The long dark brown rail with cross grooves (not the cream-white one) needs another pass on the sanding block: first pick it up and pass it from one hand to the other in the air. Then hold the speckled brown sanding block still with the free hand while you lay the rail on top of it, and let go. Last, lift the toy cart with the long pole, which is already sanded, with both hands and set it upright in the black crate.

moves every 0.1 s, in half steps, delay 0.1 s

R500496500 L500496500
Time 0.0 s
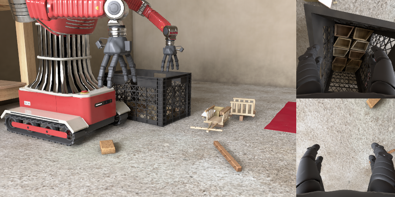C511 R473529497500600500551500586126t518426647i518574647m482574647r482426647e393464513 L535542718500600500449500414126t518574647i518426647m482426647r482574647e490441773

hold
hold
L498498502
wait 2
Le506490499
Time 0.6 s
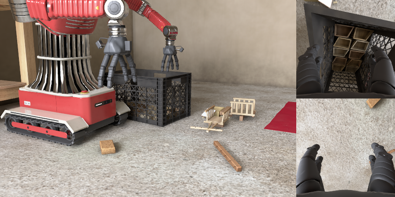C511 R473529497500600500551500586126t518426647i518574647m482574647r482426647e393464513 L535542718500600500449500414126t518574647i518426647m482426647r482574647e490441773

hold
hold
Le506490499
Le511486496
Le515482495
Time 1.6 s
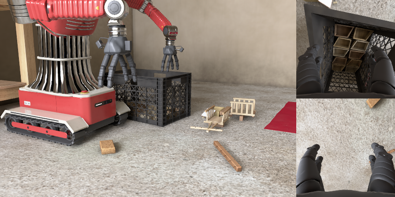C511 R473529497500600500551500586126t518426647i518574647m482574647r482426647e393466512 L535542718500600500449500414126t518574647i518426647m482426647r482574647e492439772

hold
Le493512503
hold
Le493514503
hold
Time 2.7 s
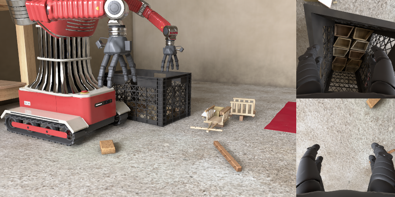C511 R473529497500600500551500586126t518426647i518574647m482574647r482426647e393467512 L535542718500600500449500414126t518574647i518426647m482426647r482574647e490442773

Le493510503
Le485524505
Le476538505
Le474540505
Le473546503
Le471550500
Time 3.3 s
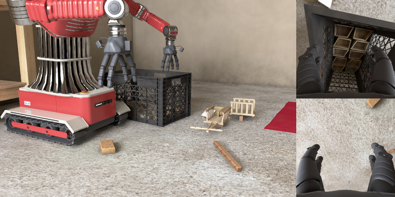C511 R473529497500600500551500586126t518426647i518574647m482574647r482426647e393467512 L535542718500600500449500414126t518574647i518426647m482426647r482574647e484451775

R499500504 L506496491500498500500t500497500i500503500m500503500r500497500e487540495
R500502512498502498500 L521492476500496498500t500493500i500507500m500507500r500493500e521512486
R502508521498502498500 L534490462500492498500t500491500i500510500m500510500r500490500e548496477
R503506523497502495500 L544484456501488496500t500490500i500510500m500510500r500490500e543514472
R503508525495504495500 L546480454499484496500t500491500i500510500m500510500r500490500
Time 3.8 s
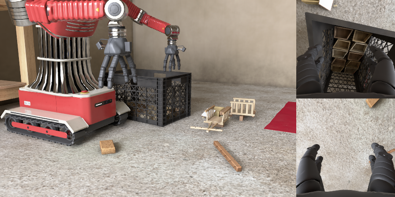C511 R474531500501600499552500586126t518426647i518574647m482574647r482426647e392468512 L540541713501600501453501412115t518566647i518435647m482435647r482565647e489457770

R501506523493506492500 L549476449497482495500t500493500i500510500m500510500r500490500
R505508527492508490500 L559476441497474493500t500495500i500511500m500511500r500489500
R505510536488512487500 L574476428496460491500t500495500i500511500m500511500r500489500
R508510542485516483500 L584482421494448489500t500494500i500511500m500511500r500489500
R508510542484518480500 L581496425492440488500t500492500i500511500m500511500r500489500
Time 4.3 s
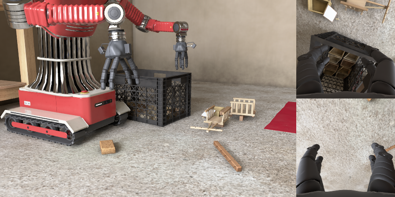C511 R475534507509599490558502581126t518426647i518574647m482574647r482426647e387471513 L556536697506600499477501403088t518555647i518451647m482451647r482549647e497475755

R506508542484518480500 L568512437490438488500t500492500i500512500m500511500r500489500e523564421
R505510544484520480500 L556528448486436487500t500492500i500512500m500512500r500488500e506558432
R502514547486520481500 L544540456484434489500t500492500i500505500m500505500r500495500e494554442
R502520551486520481500 L534552462484434490500t500491500i500505500m500505500r500495500
R500526551489516485500 L523564468481436492500t500491500
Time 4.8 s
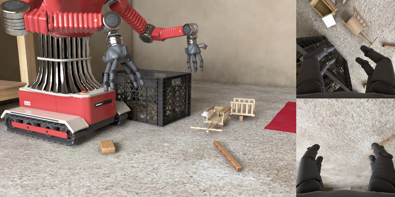C511 R477536517522594475571502571126t518426647i518574647m482574647r482426647e384475516 L571541683515599496528491404063t518544647i518465647m482464647r482536647e500487739

R500528549492512490500 L515572468479436492500t500495500i500502500
R498524540493508492500 L507586465479436494500t500495500
R497524536497506495500 L507600458478438496500t500497499i500506499m500506499r500494499
R498518530498504498500 L509608459480450496500t500498500i500501500m500501500r500499500e470550430
R501514527 L512610462486466497500t500499500i500499500e489530436
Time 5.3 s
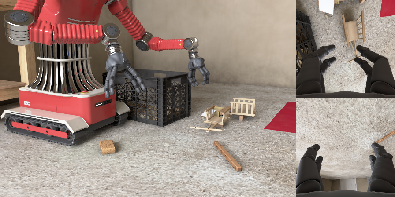C511 R477544528527590466578500563126t518426647i518574647m482574647r482426647e384483521 L576561672524597490573475437050t518534647i518468647m482468647r482532647e495499725

R500508518498502500500 L514600472492480498500e509510449
R500502510 L519578486
L513552495498498498500m500499500r500501500
L506524501
hold
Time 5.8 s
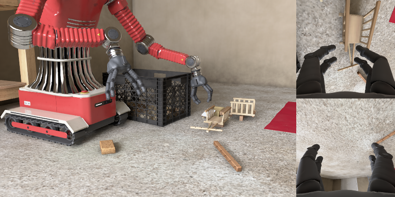C511 R477546532527590465579500561126t518426647i518574647m482574647r482426647e385486523 L580585665526596487583471452050t518533647i518467647m482468647r482532647e496503711

hold
hold
hold
hold
R500494500 L500494500
hold
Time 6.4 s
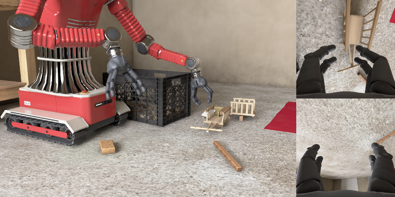C511 R477546532527590465579500562126t518426647i518574647m482574647r482426647e385486523 L580585665527595487583470452050t518533647i518467647m482467647r482533647e496503711

hold
L500496502
hold
L500500500t500498500i500502500m500502500r500498500
L507518497502498500500t500495500i500505500m500505500r500495500e513494484
L513536497504496499500t500495500i500505500m500505500e527486467
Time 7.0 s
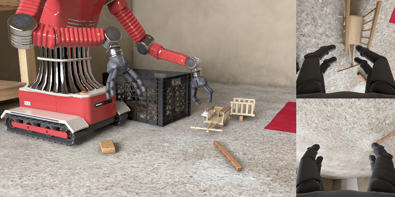C511 R477546532527590465579500562126t518426647i518574647m482574647r482426647e385486523 L580585666527595487583470452050t518533647i518467647m482467647r482533647e496503711

L517544497506496499500t500495500i500505500m500505500r500495500e534480456
L515542497504496499500t500495500i500505500m500506500r500494500e533480450
L513536497t500495500i500505500m500506500r500494500e527484450
L511528498t500495500i500505500m500506500r500494500e520488455
L506518499t500495500i500505500m500506500r500494500
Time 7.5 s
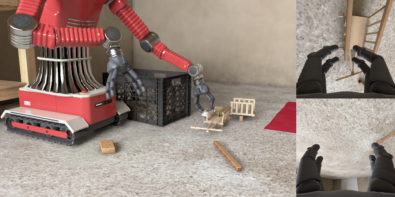C511 R477546532527590465579500562126t518426647i518574647m482574647r482426647e385486523 L584597665527596491584472454033t518524647i518475647m482476647r482524647e504498698

L502512498502500500500t500495500i500505500m500506500r500494500
L502504498t500495500i500505500m500506500r500494500
Lt500495500i500505500m500506500r500494500
Lt500495500i500505500m500506500r500494500
Lt500495500i500505500m500506500r500494500
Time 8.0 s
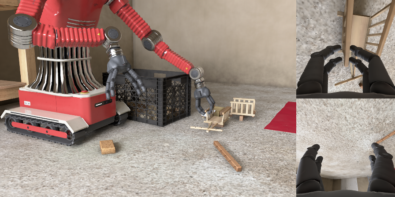C511 R477546532527590465579500562126t518426647i518574647m482574647r482426647e385486523 L585600664527596492584472453019t518517647i518482647m482484647r482516647e506496694

Lt500495500i500505500m500506500r500494500
Lt500495500i500505500m500506500r500494500
Lt500499500i500505500m500506500r500494500
Li500505500m500501500r500495500
Li500506499m500500499r500498499
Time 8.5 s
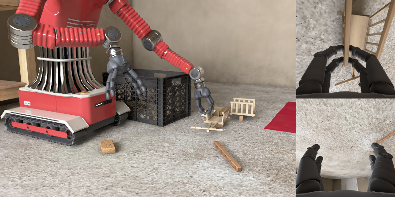C511 R477546532527590465579500562126t518426647i518574647m482574647r482426647e385486523 L585600664527596492584472453006t518511647i518489647m482492647r482508647e506496694

Li500503499
Lt500497499m500505499r500497499
L498494500t500499500i500499500m500502500r500499500
Lt500501500m500500501r500500501
Li500498500m500498500r500501500
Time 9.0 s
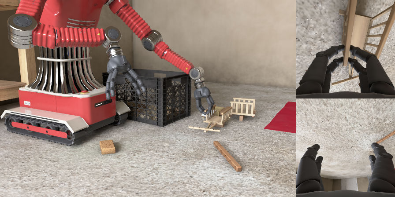C511 R477546532527590465579500562126t518426647i518574647m482574647r482426647e385486523 L585600664527596492584472453005t518512647i518491647m482493647r482507647e506497694

Lt500502500m500498500r500501500
Li500498500m500498500r500502500
Lt500503500i500496500m500496500r500504500
Lt500506500i500494500m500492500r500508500
Lt500505500r500509500
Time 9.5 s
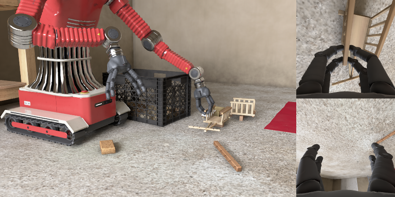C511 R477546532527590465579500562126t518426647i518574647m482574647r482426647e385486523 L585599664527596492584472453012t518515647i518487647m482489647r482510647e505497695

Lt500502499m500495499r500507499
Lt500499499
hold
L500494502t500499500
L498492502
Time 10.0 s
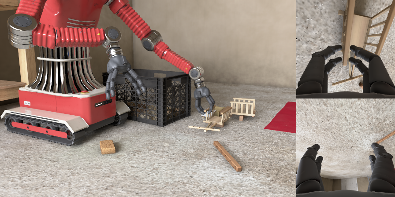C511 R477546532527590465579500562126t518426647i518574647m482574647r482426647e385486523 L585599664527596492584472453019t518518646i518483647m482483646r482517646e505497695

L498488502
L496488501r500499500
L498486500
L498490500
hold
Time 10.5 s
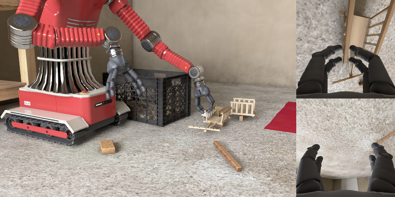C511 R477546532527590465579500562126t518426647i518574647m482574647r482426647e385486523 L584597665527596492584472453018t518517646i518483647m482483646r482517646e504498699

hold
hold
Lt500497500i500504500m500503500r500497500
Lt500495500i500506500m500505500r500495500
hold
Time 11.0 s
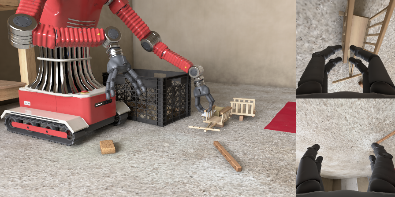C511 R477546532527590465579500562126t518426647i518574647m482574647r482426647e385486523 L584597665527596492584472453017t518517646i518483647m482483646r482516646e504498699

Lt500495500i500506500m500502500r500495500
Lt500501500i500506500m500499500r500495500
Li500501499r500495500
Lt500494497i500508496m500508497r500494497
Lt500486495i500514493m500517493r500489494
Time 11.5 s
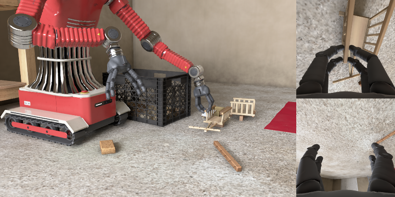C511 R477546532527590465579500562126t518426647i518574647m482574647r482426647e385486523 L584597665527596492584472453010t518515647i518489648m482484647r482511647e504498699

Lt500483493i500520490m500523490r500483491
hold
Lm500519492
hold
hold
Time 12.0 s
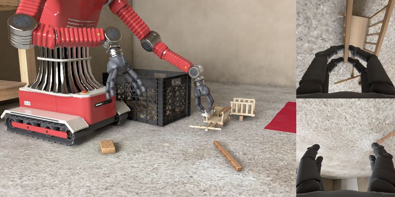C511 R477546532527590465579500562126t518426647i518574647m482574647r482426647e385486523 L584597665527596492584472453006t518512646i518490646m482488646r482510646e504498699

hold
L479496485498498500500
L456498468498496500500e477518530
L436500456500494500500e471522533
L429498448500490500500e474518525
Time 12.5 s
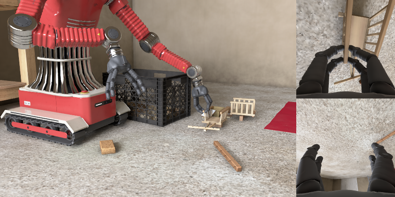C511 R477546532527590465579500562126t518426647i518574647m482574647r482426647e385486523 L580597662527596492585472455006t519512646i518490646m482488646r482510646e502500702

R498496500 L422498443500488500500e477514520
L424496445500486500500e485508511
L424498443498486500500e491506504
L424498443498484502500e495504497
R500498500 L424498443500482502500e502500488
